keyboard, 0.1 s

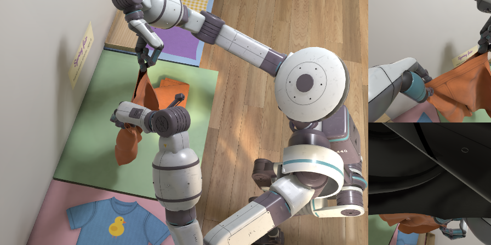R -77 1168 934, -25 79 -56, 91 0 -41, 0, tips 11 63 146, 28 53 148, 9 56 79. L -117 1189 716, -18 96 21, 93 24 -28, 0, tips 22 -53 151, 32 -70 155, 6 -67 153. Base. Camera 2389, 5 85 52, 100 -6 0

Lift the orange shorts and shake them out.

-
